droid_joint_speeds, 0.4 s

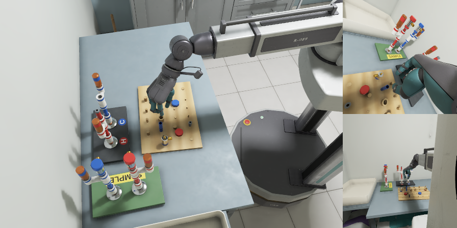R joints -18 89 102 27 -61 -47, 650 288 993, 1 1 -100, 53 85 2, 23, tips 15 28 122, 24 66 123, 6 66 122, -9 31 78, -18 32 70. Torso joints 702. Base. Camera 535 835 1803, 9 -54 -84, -99 -13 -2

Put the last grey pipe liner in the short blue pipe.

[0.06, -0.26, -0.142, 0.21, 0.02, -0.56, 0.75, 0.000, 0.000, 0.000, 0.000, 0.000, 0.000, 0.000, 0.000, 0.000, 0.000, 0.000, 0.000, 0.000, 0.000, 0.000, 0.000, 0.000, 0.000, 0.000]
